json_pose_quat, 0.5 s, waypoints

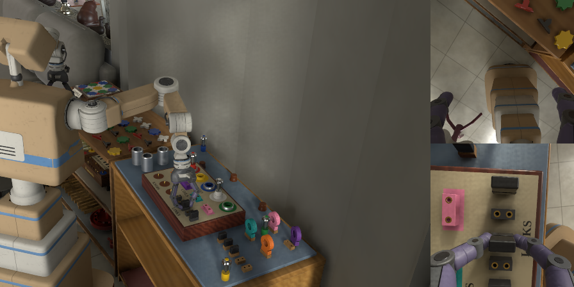R 48 -609 92, -16 -15 -98, -67 74 -1, 23, tips 0 -20 145, 0 19 145. L 404 72 254, 0 0 -100, 0 -100 0, 126, tips 0 75 146, 0 -74 147. Base. Camera -1322 -980 1079, 87 18 -46, 23 -97 6
{"right": {"position": [0.048, -0.609, 0.092], "rotation": [0.101, 0.359, -0.927, 0.043], "gripper": 0.023, "thumb": [0.000, -0.020, 0.145], "index": [0.000, 0.019, 0.145]}, "left": {"position": [0.404, 0.072, 0.254], "rotation": [0.000, 1.000, 0.000, -0.001], "gripper": 0.126, "thumb": [0.000, 0.075, 0.146], "index": [0.000, -0.074, 0.147]}, "base": [0.000, 0.000, 0.000]}

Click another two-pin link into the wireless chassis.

{"right": {"position": [0.048, -0.609, 0.095], "rotation": [0.098, 0.360, -0.927, 0.037], "gripper": 0.008, "thumb": [0.000, 0.010, 0.130], "index": [0.000, -0.022, 0.122]}, "left": {"position": [0.404, 0.069, 0.255], "rotation": [-0.001, 1.000, 0.000, -0.001]}}
